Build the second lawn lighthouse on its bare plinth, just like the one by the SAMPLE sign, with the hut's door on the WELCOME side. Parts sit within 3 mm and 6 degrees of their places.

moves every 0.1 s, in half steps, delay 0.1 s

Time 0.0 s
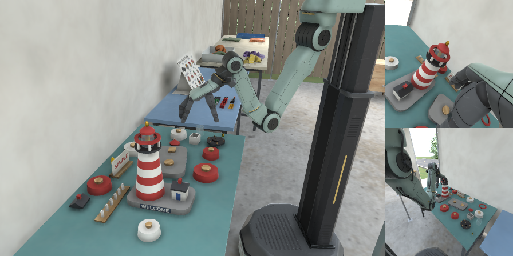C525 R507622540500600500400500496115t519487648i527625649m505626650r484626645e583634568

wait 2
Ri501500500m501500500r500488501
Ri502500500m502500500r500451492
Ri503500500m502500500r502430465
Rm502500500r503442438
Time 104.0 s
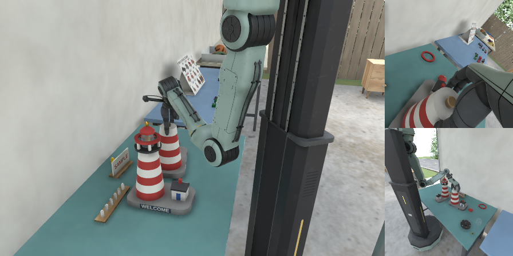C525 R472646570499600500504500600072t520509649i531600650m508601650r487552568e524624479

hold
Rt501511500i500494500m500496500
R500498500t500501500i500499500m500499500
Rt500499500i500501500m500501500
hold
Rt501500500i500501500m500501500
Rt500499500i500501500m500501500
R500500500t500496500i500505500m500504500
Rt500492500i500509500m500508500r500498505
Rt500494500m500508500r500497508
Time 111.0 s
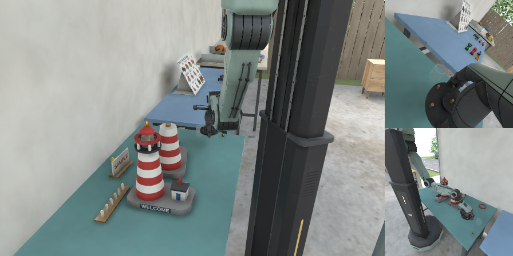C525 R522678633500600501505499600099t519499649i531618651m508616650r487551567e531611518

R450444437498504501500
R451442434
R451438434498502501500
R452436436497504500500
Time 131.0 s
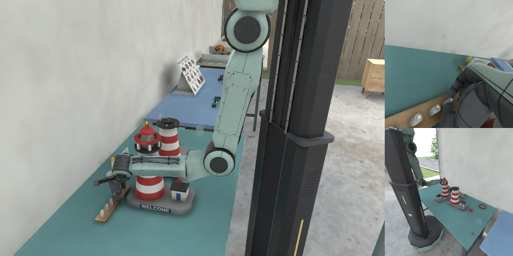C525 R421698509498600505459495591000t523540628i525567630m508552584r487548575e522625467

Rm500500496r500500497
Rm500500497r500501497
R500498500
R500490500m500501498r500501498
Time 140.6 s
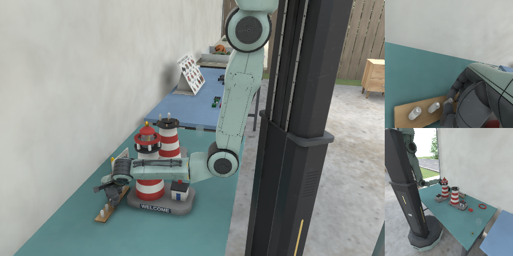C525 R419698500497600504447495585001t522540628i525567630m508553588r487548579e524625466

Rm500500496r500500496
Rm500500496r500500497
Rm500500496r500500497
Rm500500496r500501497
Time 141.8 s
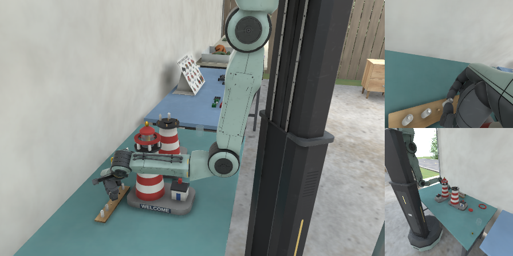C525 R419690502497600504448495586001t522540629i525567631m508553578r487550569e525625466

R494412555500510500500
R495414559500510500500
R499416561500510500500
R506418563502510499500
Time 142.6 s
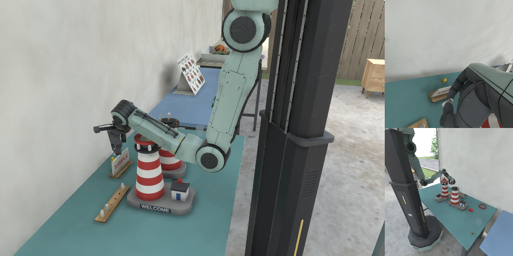C525 R422653529497600504460495591001t522540629i525567631m508553578r487550569e517624471

R555438563
R558440561
R564444561502498499500
R568448560
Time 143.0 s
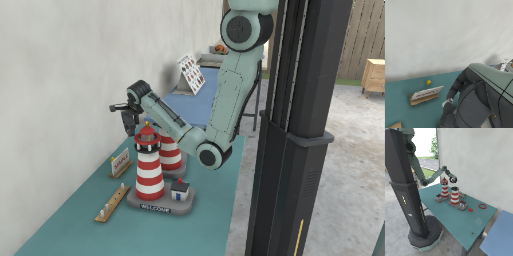C525 R435640543497600504461495592001t522540629i525567631m508553578r487550569e518624475

R571456563502496499500
R575464565502494499500
R578476565502494499500
R575486562500494500500
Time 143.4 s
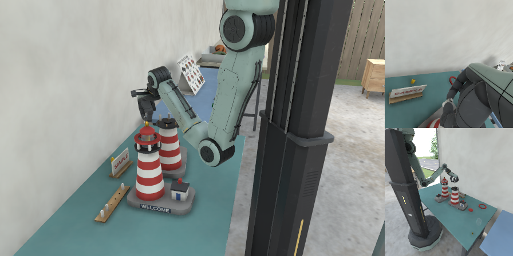C525 R451630557497600505457495590001t522540629i525567631m508553578r487550569e520624479

R557506549500496500500
R537522532502498499500
R517520514
hold
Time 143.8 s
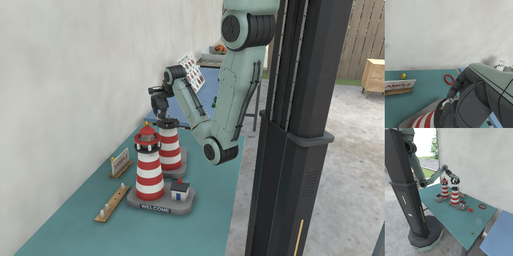C525 R462632566497600504454495589001t522540629i525567631m508553578r487550569e523624481

hold
hold
R500506500503500500500
R500512500506498501500
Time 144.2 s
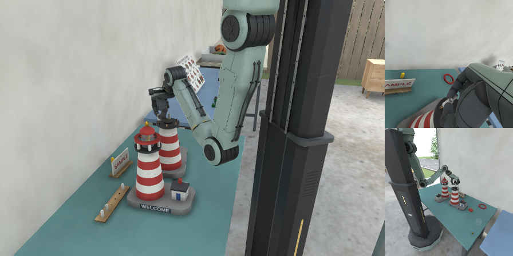C525 R462633566497600505454495589001t522540629i525567631m508553578r487550569e524624480

R499516498
R499516498
R500510500
hold
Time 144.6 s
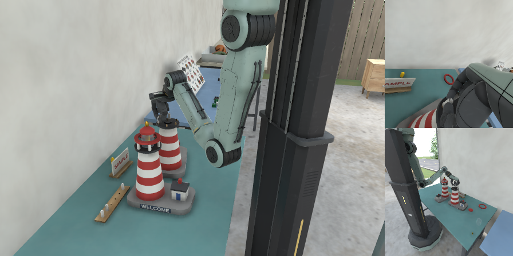C525 R462636566497600507453492588001t522540629i525567631m508553578r487550569e525625478

hold
hold
R500506500
R500512500t501503499i500497498
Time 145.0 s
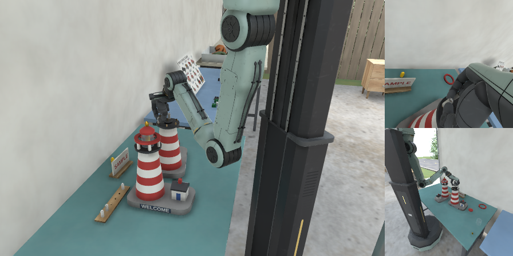C525 R462636566497600507453492588001t522540629i525567631m508553578r487550569e526625478

Rt500501500i500499500
R500500500t500499500i500501500
R500498500
Rt500499500i500501500
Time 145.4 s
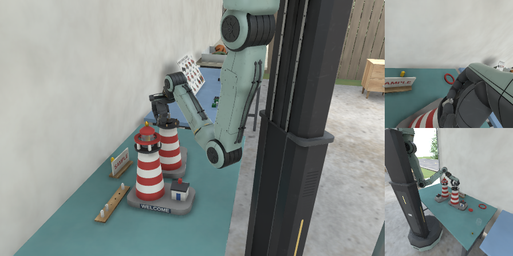C525 R462638566497600507453492588002t522539629i525568631m508553578r487550569e526625477

Rt500499500i500501500
Rt500497500i500503500
Rt500493500i499508500m500499503r500499503
Ri499509499m500499507r500499506
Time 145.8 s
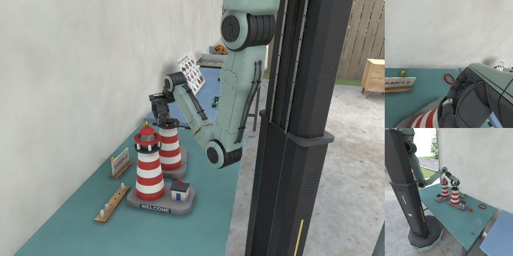C525 R462638566497600507453492588006t522537629i525570631m508553578r487550569e526625477

Rt500497500m500499508r500499507
R500496500t500501500m500500507r500499506
R500476500499502498500t500502500r500499504
R496456495m500500503r500500503
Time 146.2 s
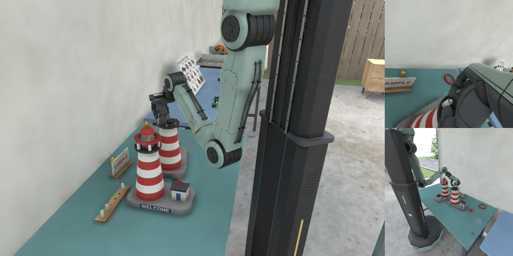C525 R462637566497600507454493588013t522534629i524578630m508552587r487548577e526625477

R479456481
R458466465
R438486447497502500500
R428508438
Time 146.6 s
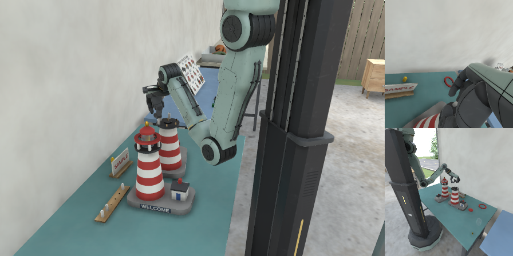C525 R456628561497600507455493589012t522534629i524578630m508552590r487549579e522624480

R423526436500502500500
R426538436
R433548439
R434554440498500501500
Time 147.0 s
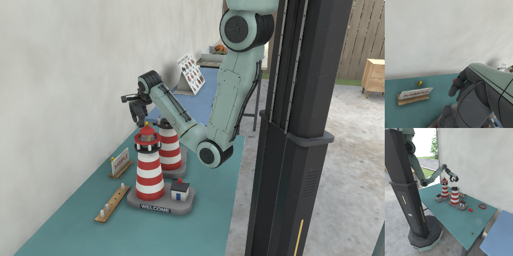C525 R439635547498600506456493590012t522534629i524578630m508552590r487549579e519624477

R438556438
R439554433
R447556430
R455558428498498501500
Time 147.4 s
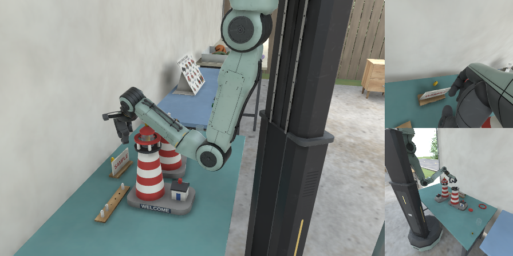C525 R427645534498600506456494590012t522534629i524578630m508552590r487549579e517624473

R467562426498496501500
R474564425498496501500
R483568426498494501500
R490572425498494501500
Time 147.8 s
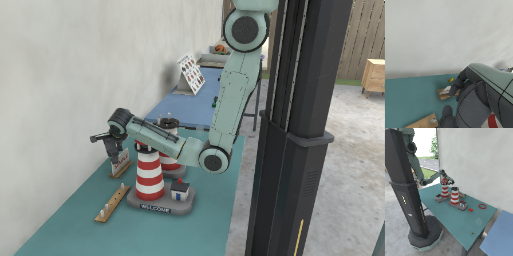C525 R418661516498600505454494589012t522534629i524578630m508552590r487549579e519625469

R494574427497494500500
R495574429498494501500
R498578432498494501500
R500580438497494500500
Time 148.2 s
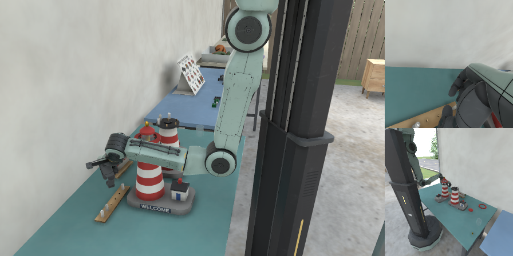C525 R417675502497600505451494587012t522534629i524578630m508552590r487549579e522625466

R500568456
R499554474498496501500
R498528488
R500508497
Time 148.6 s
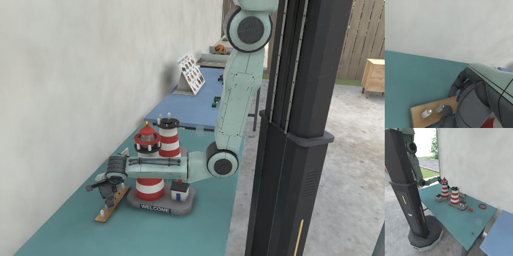C525 R417692491498600504447495585012t522534629i524578630m508552590r487549579e523625465

hold
hold
R502522499
R502540499t500501500i500498500
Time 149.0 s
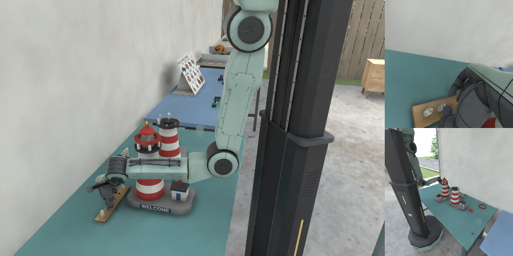C525 R417692491497600504447495585012t522534629i524578630m508552590r487549579e523625465

R500532500t500504500i500495500
R500514500
R501506502t500504500i500495500
Ri501495500
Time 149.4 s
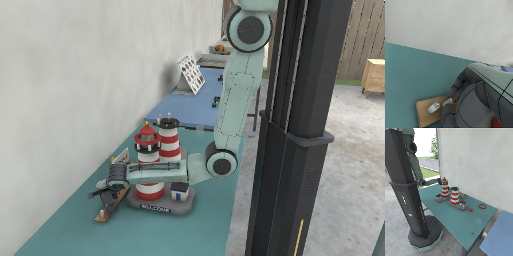C525 R417698491497600504447495585007t522537629i524574630m508552590r487549579e522625465

Ri501495500
Rt500502500i501495500
Rt500503500i500495500
Rt500500499i500499500
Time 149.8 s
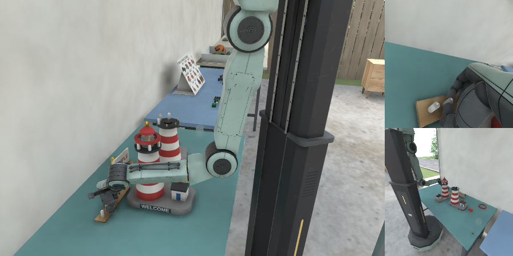C525 R417699491497600504447495585001t522540629i525568631m508552590r487549579e523625465

Rt500502498i500499498m500500498r500500499
Rt501503498i501498498m500499496r500500496
Rt501504498i501496498
Rt500504499m500500496r500500496
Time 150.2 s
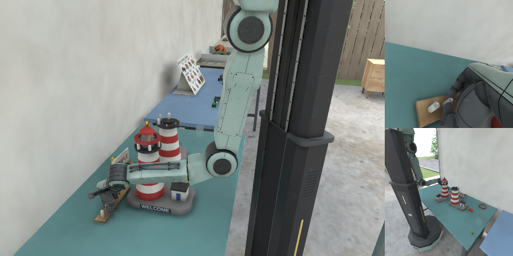C525 R417699491497600504447495585000t522540628i525568630m508551587r487549577e523625465

Rm500500496r500500497
Ri500497499m500500496r500500497
Rt501503499m500500496r500501497
hold
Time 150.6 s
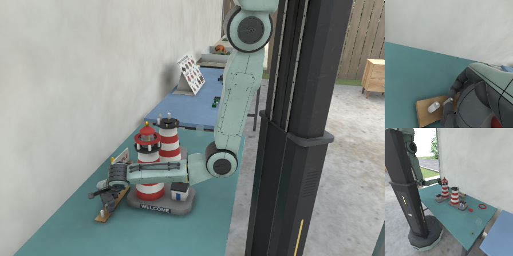C525 R417699491497600504447495585000t522541628i525567630m508551582r487549573e523625465

R500498500m500501498r500501497
R500490500
R500480500m500501498r500501498
R501464504502502499500
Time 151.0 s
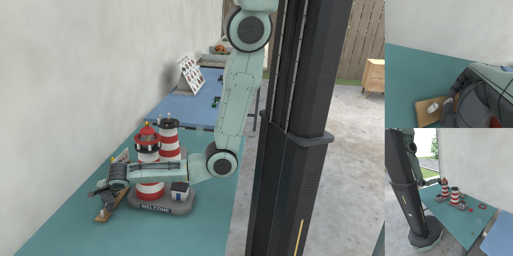C525 R417698491497600504447495585000t522541628i525567630m508552579r487550570e523625465

R499450514
R498432533500504500500
R500418550500506500500
R502412561500506500500
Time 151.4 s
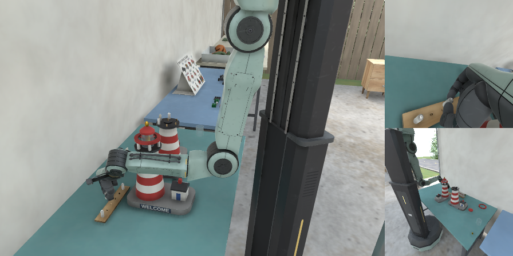C525 R417684496497600504450495586000t522541628i525567630m508553578r487551569e524625466

R503412566500508500500
R507414567503508500500
R511418569503508500500
R516422572502510499500
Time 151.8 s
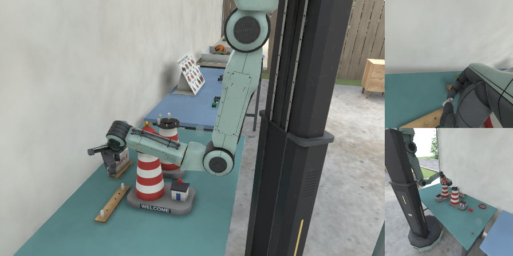C525 R418665511497600505454494589000t522541628i525567630m508553578r487551569e521625467

R523424575502510499500
R531428575500508500500
R540434573500508500500
R550436570503506500500
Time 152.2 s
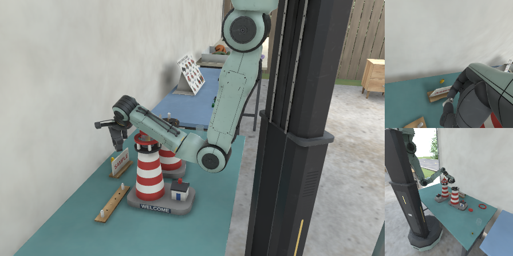C525 R423650525497600505460494591000t522541628i525567630m508553578r487551569e518624471

R559438565503504500500
R570442559
R576446554502498499500
R582454554502494499500
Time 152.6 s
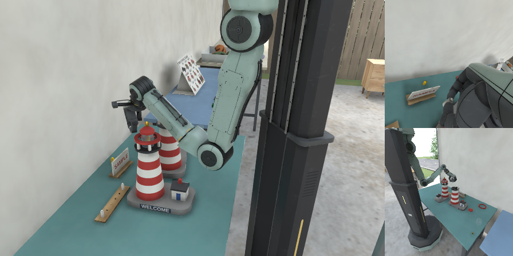C525 R438635541496600506462493592000t522541628i525567630m508553578r487551569e519624474

R584462555502494499500
R587470558502494499500
R587480560500496500500
R583488566500496500500
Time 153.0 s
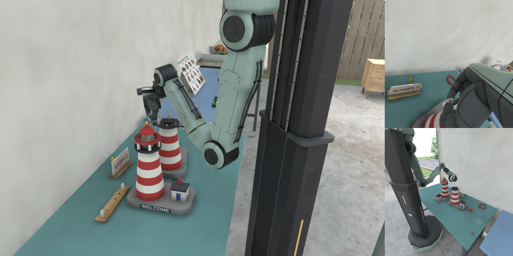C525 R457627554496600506458493590000t522541628i525567630m508553578r487551569e523625476

R582496570502496499500
R580506574502496499500
R575518571
R556530555
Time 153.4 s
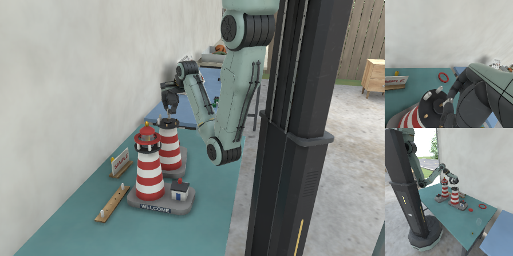C525 R475627570495600506455493589000t522541628i525567630m508553578r487551569e526624480

R534534534503500500500
R516522516
R503508503
hold
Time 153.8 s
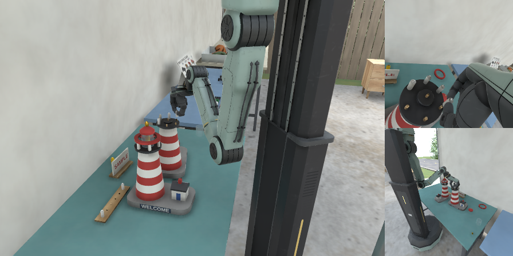C525 R482633576495600506454492589000t522541628i525567630m508553578r487551569e529625481

hold
R500506500
R502514499
R500518497500498500500
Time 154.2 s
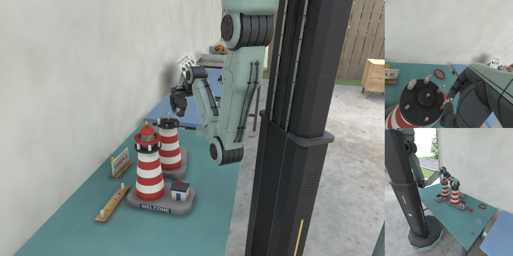C525 R482634576495600507454492589000t522541628i525567630m508553578r487551569e529625480

R499516498
R500510500
hold
hold
